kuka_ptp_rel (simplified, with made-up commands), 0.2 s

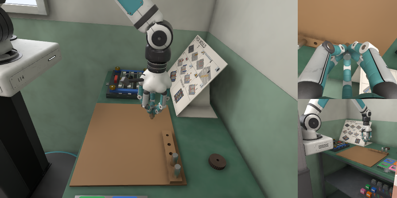R joints 2 32 103 -1 45 -62, 598 -21 128, 1 -1 -100, 50 86 0, 14, tips 0 -14 146, 13 -5 146, 9 12 146, -9 12 146, -14 -5 146. Torso joints 707. Base. Camera 601 -517 502, -3 83 -56, 99 9 8

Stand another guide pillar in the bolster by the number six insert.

PTP_REL {A1 -4.57, A2 -3.95, A3 6.61, A4 -0.04, A5 -2.64, A6 4.60}
GRIP(0.0)
